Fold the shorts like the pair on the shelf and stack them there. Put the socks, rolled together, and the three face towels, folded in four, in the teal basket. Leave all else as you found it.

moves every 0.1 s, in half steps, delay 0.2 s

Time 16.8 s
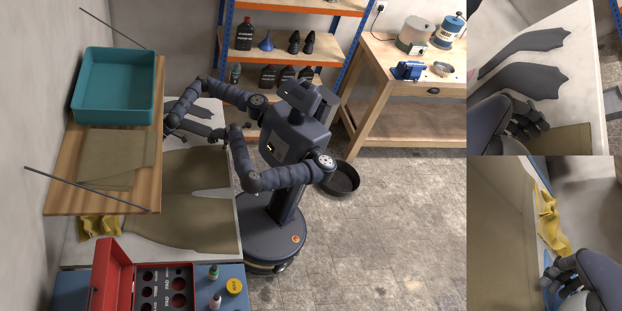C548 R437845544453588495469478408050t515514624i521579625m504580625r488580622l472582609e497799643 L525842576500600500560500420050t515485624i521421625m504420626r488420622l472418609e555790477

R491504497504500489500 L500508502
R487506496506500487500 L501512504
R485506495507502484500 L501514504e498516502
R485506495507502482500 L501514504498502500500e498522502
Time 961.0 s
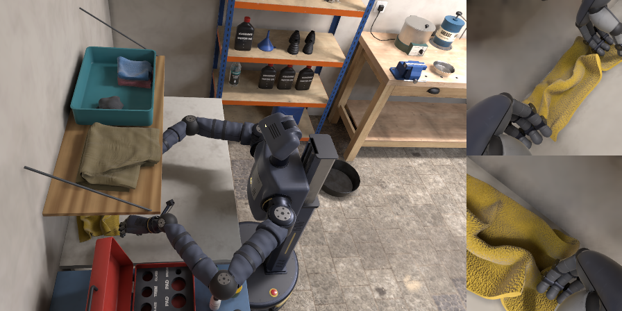C548 R414851493499600500400499493033t515523624i521570625m504571625r488572622l472573609e487800561 L441842443473596506594527479032t515477624i521429625m504430625r488429622l472427609e530798374

hold
R500506500
hold
Ri501501501
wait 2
Rt500505500i500495500m500496500r500494500l500495500
Ri500494500
R502508500t500505500i500494500m500496500r500494500l500495500
Rt500505500i500493500m500496500r500494499l500495500
Rt500504500i500493499m500496500r500494500l500495500
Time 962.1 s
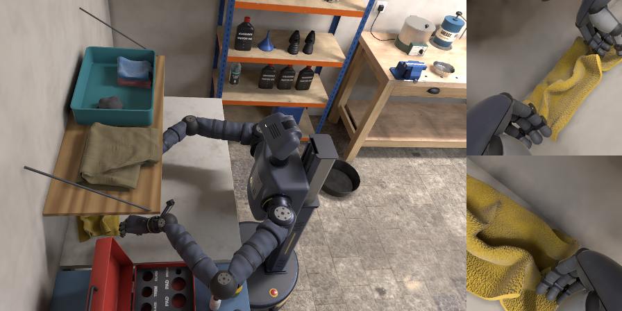C548 R413851493499600499400499493025t515527624i521567626m504567625r488567622l472569609e487800561 L441842443473596506594527479032t515477624i521429625m504430625r488429622l472427609e530798374

Rt500504500i500493499m500496500r500494500l500495500
Rt500504500i500493499m500496500r500495500l500495500
Rt500504500m500496500r500494500l500495500
Rt500505500i500496500m500496500r500494500l500495500
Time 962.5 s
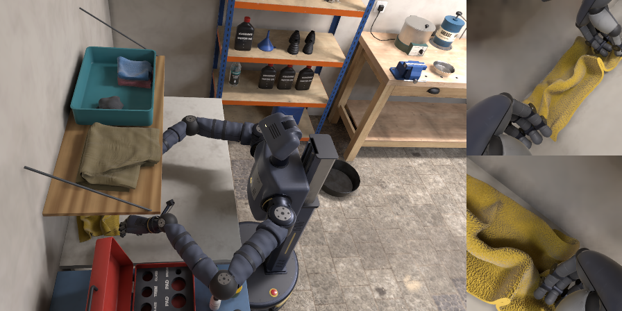C548 R414851493499600499400499493015t515531624i521560625m504563625r488560622l472563609e487800561 L441842443473596506594527479032t515477624i521429625m504430625r488429622l472427609e530798374

R500508500t500505500i500496500m500496500r500495500l500495500
Rt500505500i500496500m500496500r500494500l501495500
Rt500505500i500495500m500496500r500494500l501495500
Rt500507499i500499500m500495500r500494500l500495500
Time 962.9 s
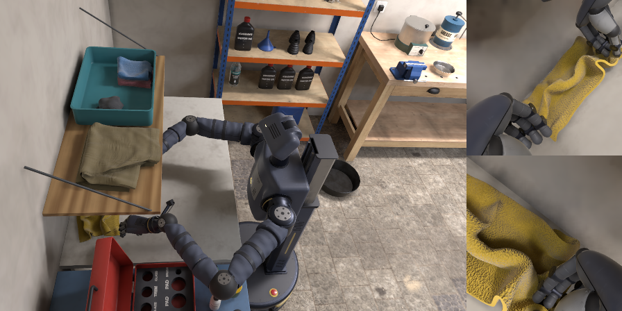C548 R413851493499600499400499493006t515536625i521556625m504558625r488553622l472557609e487800561 L441842443473596506594527479032t515477624i521429625m504430625r488429622l472427609e530798374

Rt500508499m500495500l500495500
Rt500505499m500494500l500496500
Rm500493499
Rt500507498i499497499m500497499r500501500
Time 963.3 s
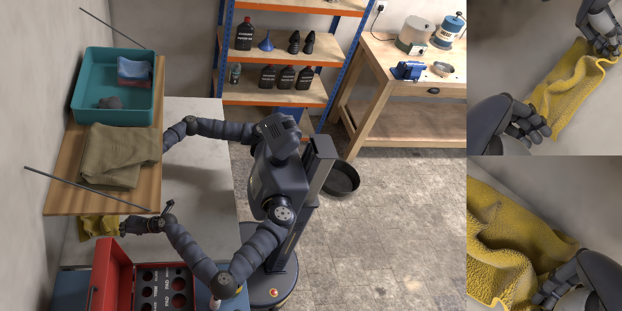C548 R413851493499600499400499493003t515537626i521555626m504555626r488547622l472551609e487800561 L441842443473596506594527479032t515477624i521429625m504430625r488429622l472427609e530798374

Rt501516495i499493498m500496498
R502508502t502525491i499489496m501495496
Rt503528489i499487495m501493496
hold
hold
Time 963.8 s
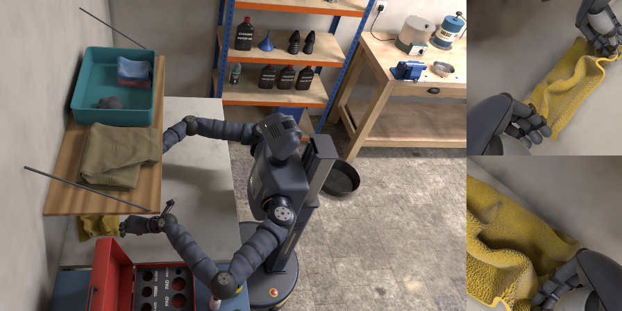C548 R414850493499600499400499493001t515538626i521554626m504554626r488548622l472549609e487800561 L441842443473596506594527479032t515477624i521429625m504430625r488429622l472427609e530798374

hold
hold
R500510502
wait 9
R500508502
hold
hold
R503506504500500500500
R505502507501498504500
R506498513500494510500
R509492519501492514500
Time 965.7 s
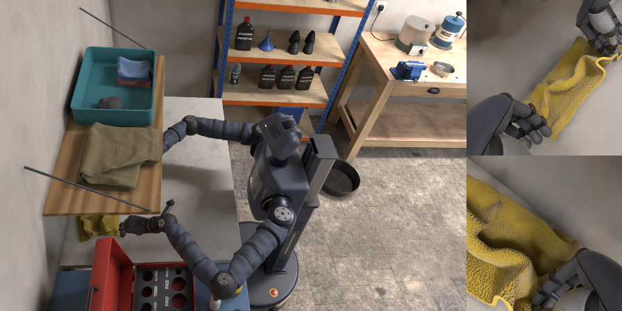C548 R414850494498600499400498493001t515538625i521554626m504554626r488548622l472549609e487800562 L441842443473596506594527479032t515477624i521429625m504430625r488429622l472427609e530798374

R512490524500490512500
R512490522498490511500
R510492523497490509500
R511494525499490506500
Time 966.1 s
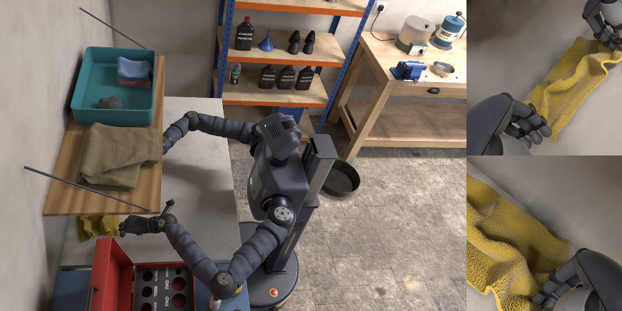C548 R416849498488599498402488486001t515539625i521555626m504554626r488548622l472549609e489800571 L441842444473596506594527478032t515477624i521429625m504430625r488429622l472427609e530798374

R511496526499490506500
R511496525499488506500
R511496525499488504500
R511498525498488502500
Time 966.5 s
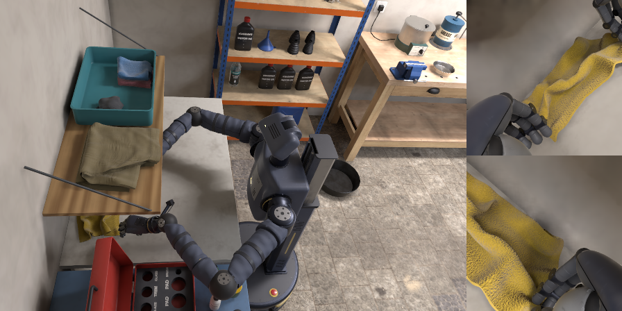C548 R418847503484599497404483478001t515539625i521555626m504554626r488548622l472549609e492801580 L441842443473596506594527479032t515477624i521429625m504430625r488429622l472427609e530798374

R508500521500492500500
R504500513500494500500
hold
R502500502
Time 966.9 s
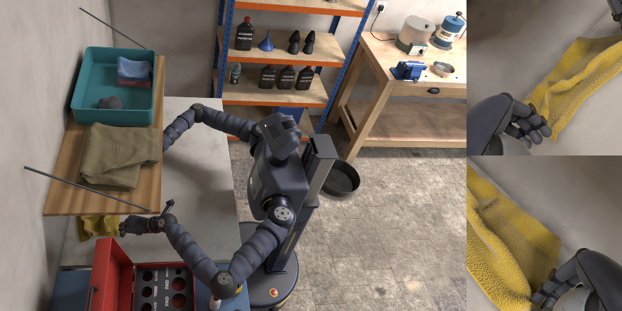C548 R419847508483598495406482472001t516539625i521555626m504554626r488548622l472549609e494801585 L441842444473596506594527479032t515477624i521429625m504430625r488429622l472427609e530798374

hold
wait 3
L496500503
L494502503500502500500
L491502504
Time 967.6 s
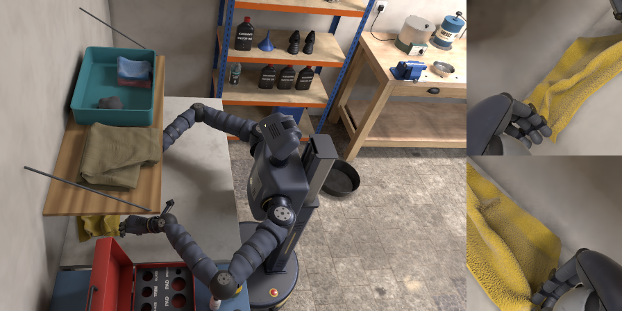C548 R420847508483598495406482472001t516539625i521555626m504554626r488548622l472549609e494801586 L440842443473596506594527479032t515477624i521429625m504430625r488429622l472427609e529798374

L491502504
L491502506
L491502506500502502500
L489500506
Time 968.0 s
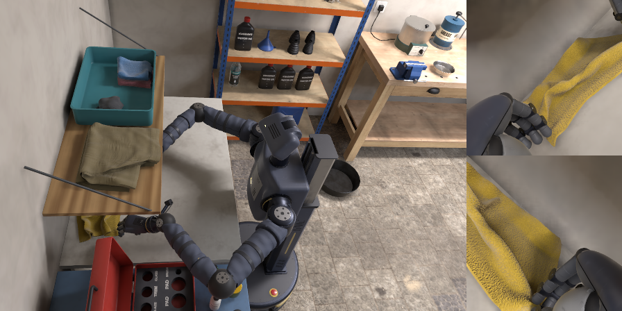C548 R420847508483598495406482472001t516539625i521555626m504554626r488548622l472549609e494801586 L439843444474596507594527478032t515477624i521429625m504430625r488429622l472427609e528798375

L489500504
L489502504
L491502504
L491502504500502500500
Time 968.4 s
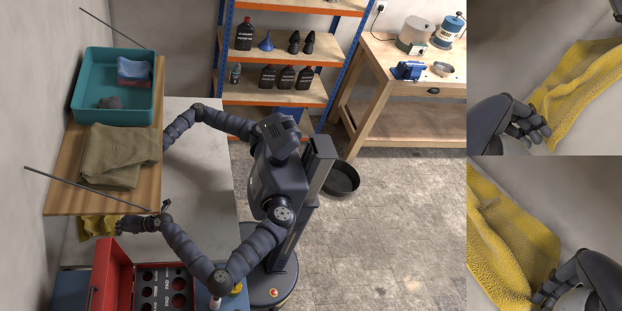C548 R420847508483598495406482472001t516539625i521555626m504554626r488548622l472549609e494801586 L436843445473596507593528477032t515477624i521429625m504430625r488429622l472427609e526799377

L491502504
L489502504
L489502504
L491502504
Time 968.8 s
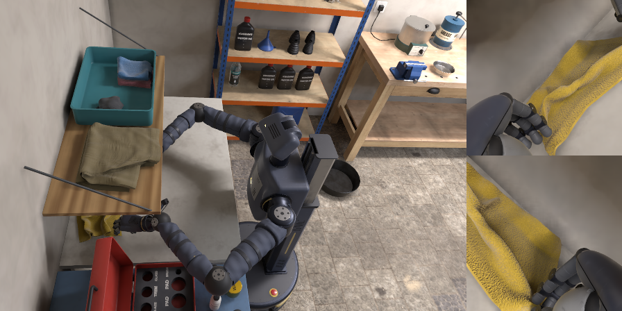C548 R420847508483598495406482472001t516539625i521555626m504554626r488548622l472549609e494801586 L434844446473596507593528476032t515477624i521429625m504430625r488429622l472427609e525799378

L491502504
L491502504
L489502504
L488502502500500498500
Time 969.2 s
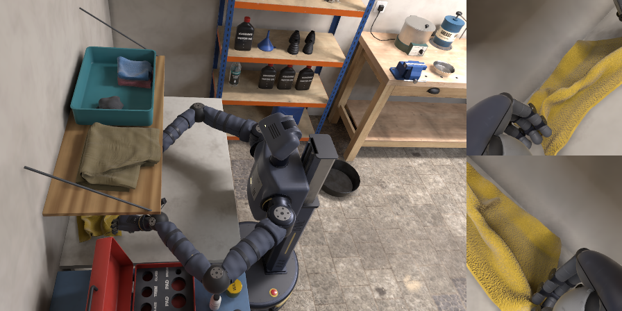C548 R420847508483598495406482472001t516539625i521555626m504554626r488548622l472549609e494801586 L432844447473596507593528476032t515477624i521429625m504430625r488429622l472427609e523799380

L491502504
L491502504
L489502504e493492507
L488500502500500498500
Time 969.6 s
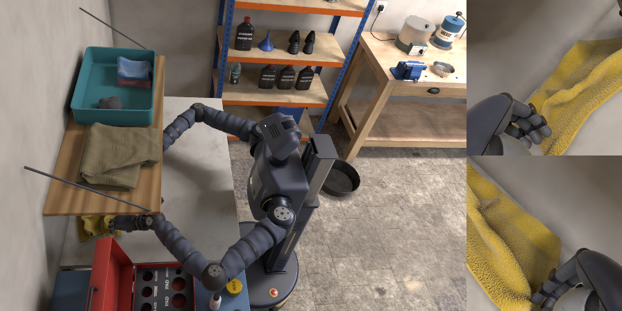C548 R420847508483598495406482472001t516539625i521555626m504554626r488548622l472549609e494801586 L429845448474596507593527476032t515477624i521429625m504430625r488429622l472427609e522799381

L488500502
R500500500 L491502504498500498500
L488502502498500498500
L488502502500500498500
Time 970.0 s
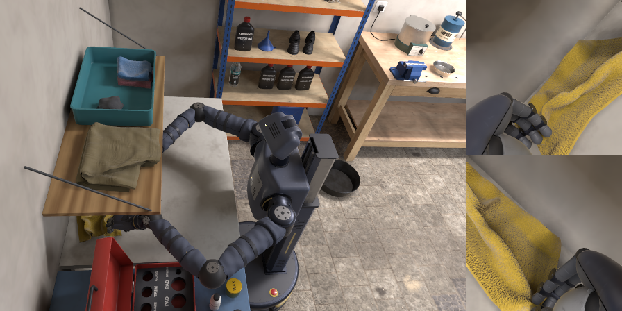C548 R420847508483598495406482472001t516539625i521555626m504554626r488548622l472549609e494800586 L427845448475597507594526476032t515477624i521429625m504430625r488429622l472427609e520798383

L489504504499500496500
L489504504499500496500
L488502502499500496500
L490502502499500496500
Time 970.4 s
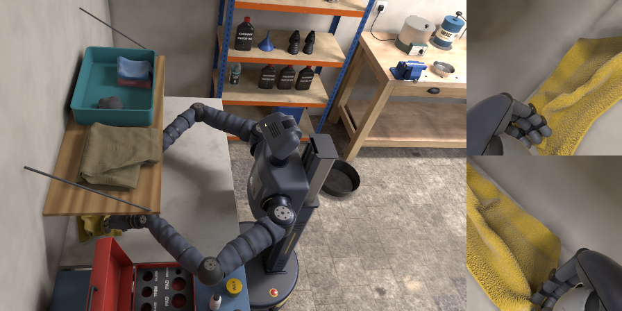C548 R420847508483598495406482472001t516539625i521555626m504554626r488548622l472549609e494800586 L424846449477597506594523476032t515477624i521429625m504430625r488429622l472427609e517798386

L490502502499500496500
L490504502497500494500
L488506502497500492500
L489506504499500492500
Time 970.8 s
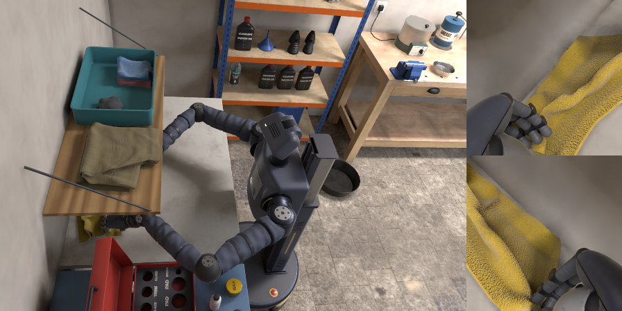C548 R420847508483598495406482472001t516539625i521555626m504554626r488548622l472549609e494800586 L422847449481598505595520475032t515477624i521429625m504430625r488429622l472427609e515797389

L491506504498500488500
L492508503495500485500
L492508501495500483500
L494508501495500485500m500499500
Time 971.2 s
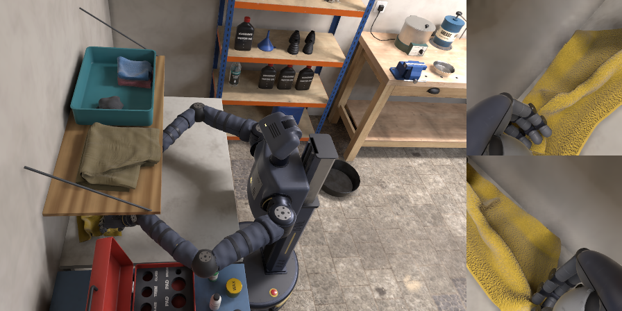C548 R420847508483598495406482472001t516539625i521555626m504554626r488548622l472549609e494800586 L420848450488599503596512475032t515477624i521429625m504430625r488429622l472427609e512797393

L494506501498500486500
L498504500
L500504502499500496500
Lr500499500
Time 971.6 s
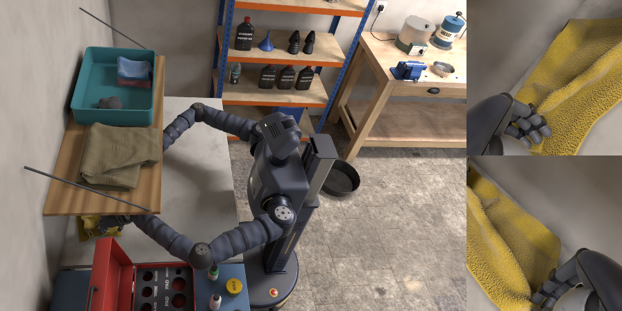C548 R420847508483598495406482472001t516539625i521555626m504554626r488548622l472549609e494800586 L419850450499600501597501475032t515477624i521429625m504430625r488429622l472427609e509796398

L500502500
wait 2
L500504500m500499501
L500506500
hold
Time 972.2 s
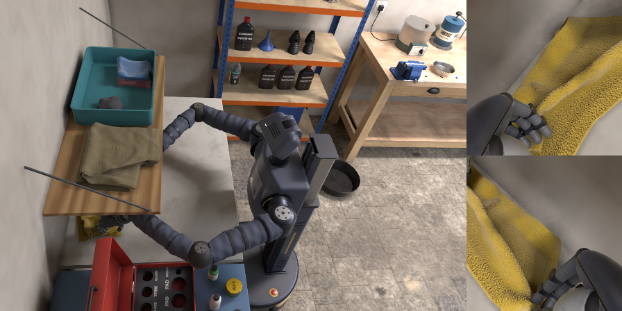C548 R420847508483598495406482472001t516539625i521555626m504554626r488548622l472549609e494800586 L419850450500600500597500475033t515477624i521429625m504429625r488429622l472427609e509796398

L500506500
Lm500499501r500499499
hold
L500508500r500499500
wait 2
Lt500502500i500498500m500496501r500498500l500497500
L500506500t500511500i500490500m500486500r500488500l500489500
L496506501t500518500i500483500m500476500r500480500l501483499
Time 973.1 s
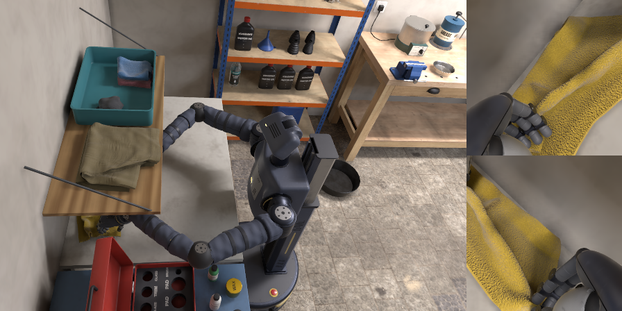C548 R420847508483598495406482472001t516539625i521555626m504554626r488548622l472549609e494800586 L419850450499600500597501475033t515477624i521429625m504430625r488428621l472427609e509797398

L494506501m500474499r500477499l501487499
L492504501t500509500m500480499r500482499
L492504501m500487499
L492504503m500494500l500499500
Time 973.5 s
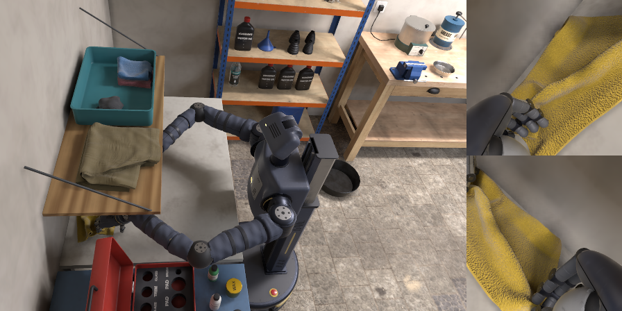C548 R420847508483598495406482472001t516539625i521555626m504554626r488548622l472549609e494800586 L418850450500600500597501475070t515494624i521412625m504406624r488405621l473411609e509797399

L494502503m500499501r500501500
L494502501m500502501r500504500
L494504501m500504501r500506501
L494506501m500504501r500506501
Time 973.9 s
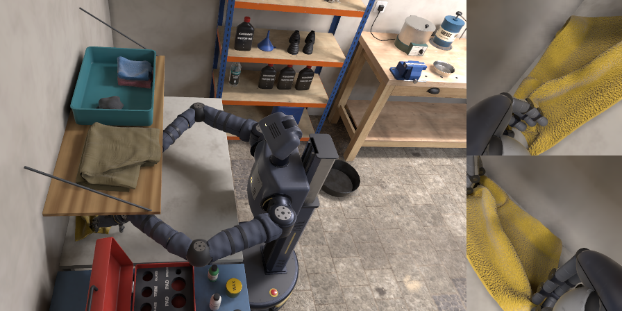C548 R420847508483598495406482472001t516539625i521555626m504554626r488548622l472549609e494800586 L417850451500600500597500475072t515495624i521412625m504403624r488402620l473410609e508797401

L494506501m500504501r500506501
L494504501m500504501r500506501
L496506501m500504501r500506501
L498506500m500503501r500505500
